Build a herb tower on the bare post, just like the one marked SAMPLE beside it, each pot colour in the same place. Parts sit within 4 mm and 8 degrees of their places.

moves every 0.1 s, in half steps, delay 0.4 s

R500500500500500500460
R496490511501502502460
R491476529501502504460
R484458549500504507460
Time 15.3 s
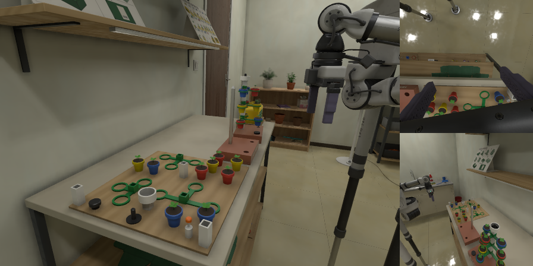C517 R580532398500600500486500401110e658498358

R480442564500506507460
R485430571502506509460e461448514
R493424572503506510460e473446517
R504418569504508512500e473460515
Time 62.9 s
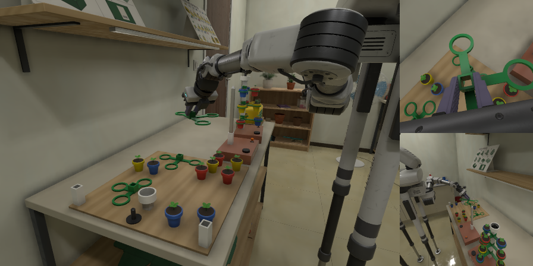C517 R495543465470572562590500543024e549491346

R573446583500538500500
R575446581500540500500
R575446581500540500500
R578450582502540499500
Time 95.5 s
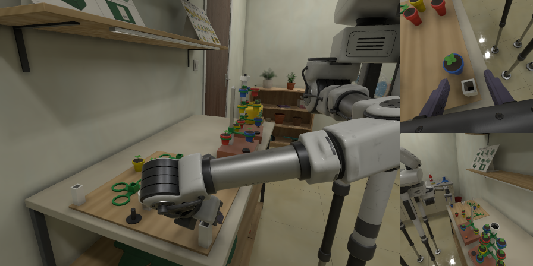C517 R506586365532572562589500454060e575521330

hold
hold
hold
hold
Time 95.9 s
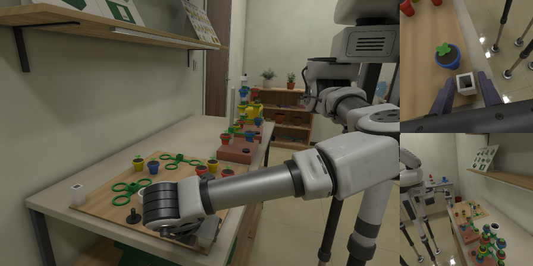C517 R506594365532572562589500454040e574526330

R499500498500498500481
hold
R500500500
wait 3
R500486500
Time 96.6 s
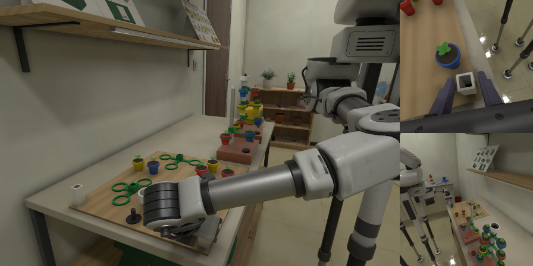C517 R506594365532572562589500455040e574526330

R500460503
R493432515
R487416537
R478412558500498500500
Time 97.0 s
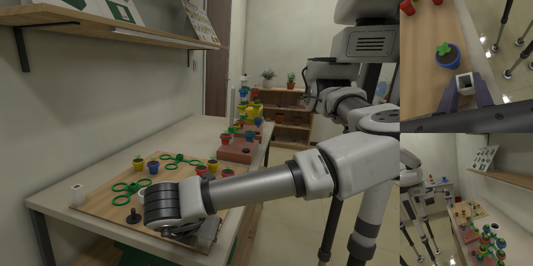C517 R506594365532572562589500455025e574525330

R475416573
R472420580e474458509
R473426585e467460512
R473428587502498499500e462458516
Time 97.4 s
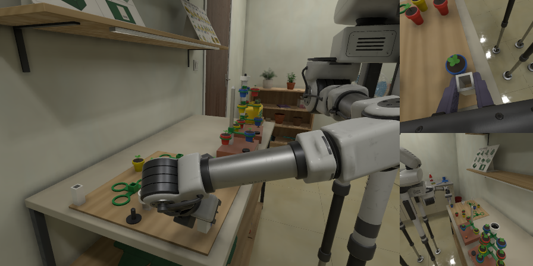C517 R505583368531572562589500455025e575520330

R472432590e465466516
R472434590e461468519
R475436593e457468522
R477438594
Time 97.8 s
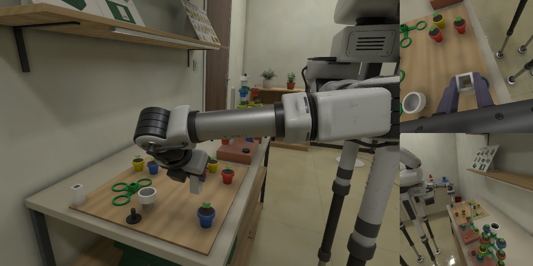C517 R500566384531572562590500456025e570511332

R480440597500498500500
R484442599
R485446601e457468532
R492450603e456468535
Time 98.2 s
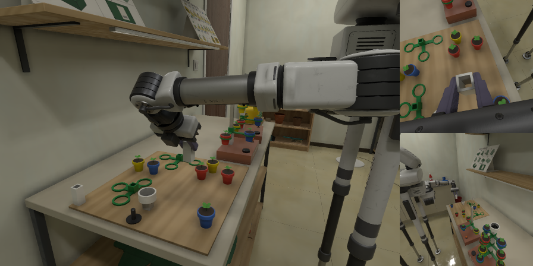C517 R494553402531572562590499456025e561504336

R496454605501498502500e459468535
R504458606e462470536
R512462608e466468538
R521466609502498499500e463486535
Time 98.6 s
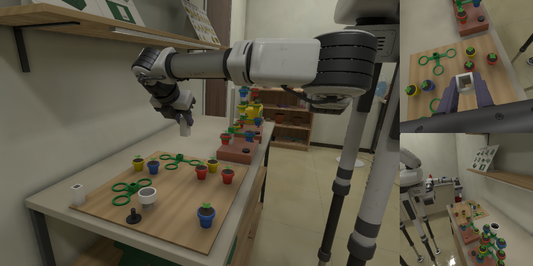C517 R491540425530572562590499457025e550496344

R528470606e463500530
R536470603500496500500
R545470601e468490534
R551468599e468494534
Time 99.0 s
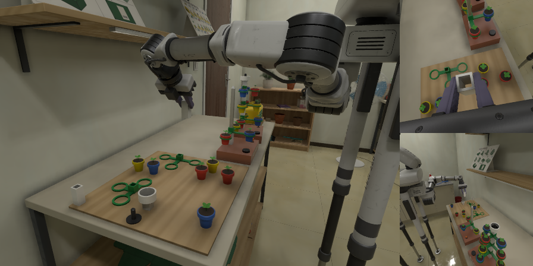C517 R492532444530572563591499458025e544491349

R556468596e463504535
R558466592502498499500e466498538
R564464590e465498541
R566462586e469490545
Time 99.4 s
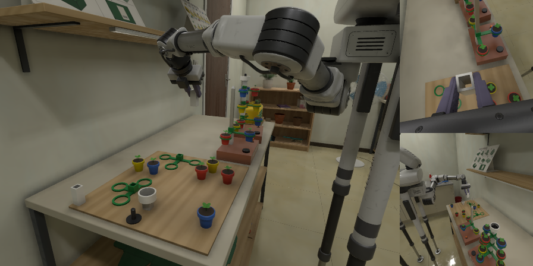C517 R499526465529572563591499459025e537489356

R567462584e468488551
R569464583501498502500e468490554
R573466583e464496562
R576472583e461500569
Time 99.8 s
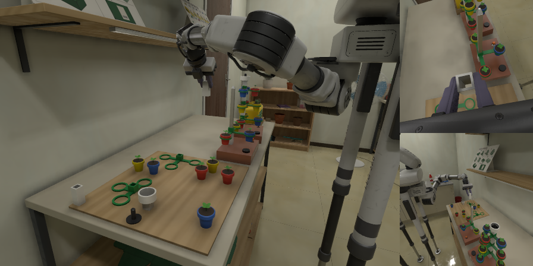C517 R513518487528572563592499460025e528488367

R575478581502498499500e465498573
R569490573e466504572
R556502558e477502559
R537508537e489496538
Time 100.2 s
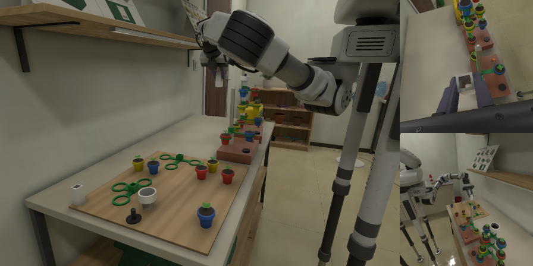C517 R527511503527572564592500461025e520486380

R516506515e497494517
hold
R499500498
hold
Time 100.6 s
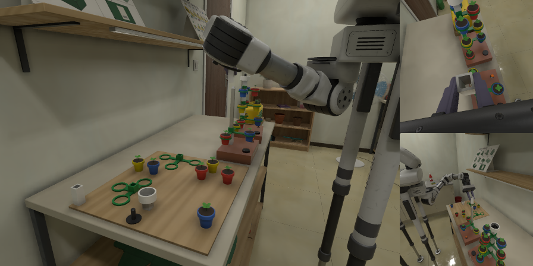C517 R539510516527572564592499462025e516486390

R500508500
R500522500
R500536500
R500542500
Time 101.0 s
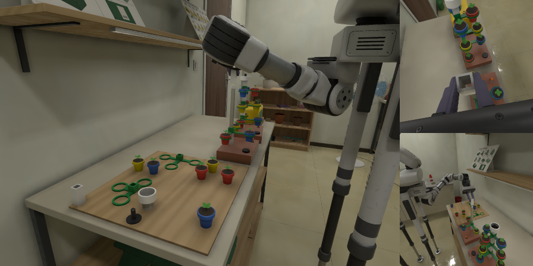C517 R541510518527572564592499462025e516485392

R500554500
R500572500
R500592500
R500606500
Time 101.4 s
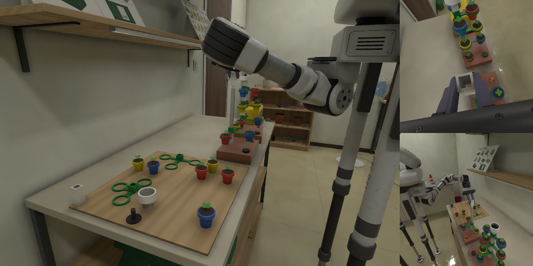C517 R541514518527572564592499462025e515487392

R500612500
R499612498
R499606498
R500596500
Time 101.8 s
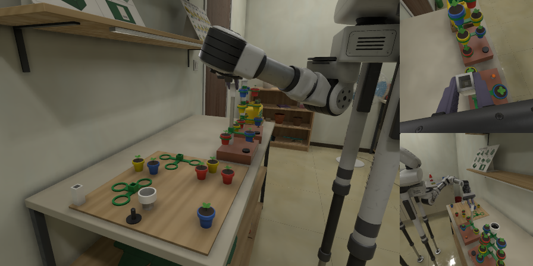C517 R541528518527572564592499462025e514491391

R500576500
R500552500
R499530498
hold
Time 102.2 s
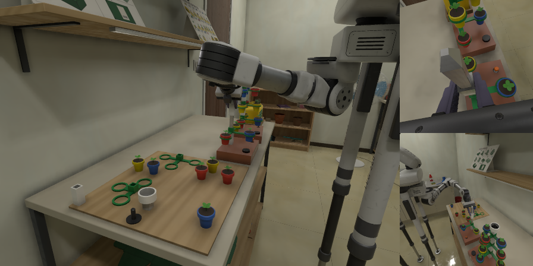C517 R541551518527571565592499462025e511499391

hold
hold
hold
R500500500500500500515
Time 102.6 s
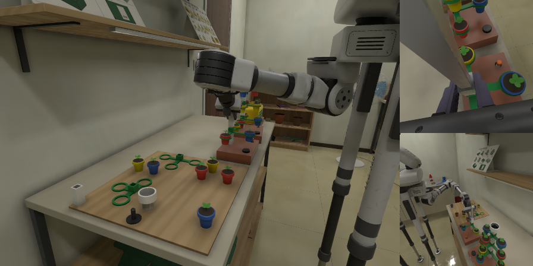C517 R541563518527571564592499462025e510503393

hold
hold
hold
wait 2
R499496498
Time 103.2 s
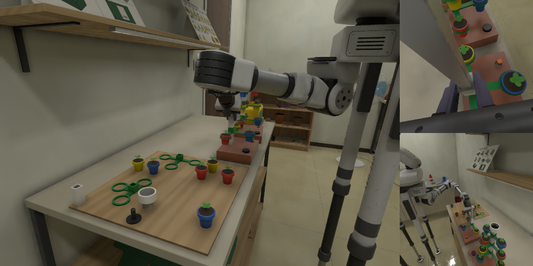C517 R541563518527571564592499462025e510503393

R494482485
R483468467500498500500
R462470451497498500500
R440484445496500501500
R421506447494500502500
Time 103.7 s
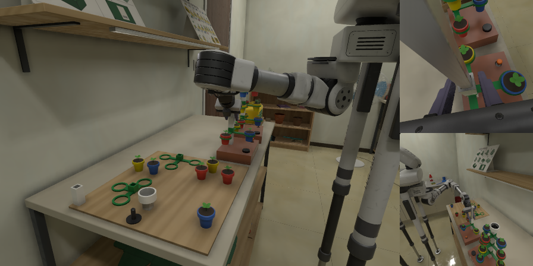C517 R541563518527571564592499462040e510503393

R410524449492500503500
R407536455491500504500
R406542457491500504500
R406546460491500504500
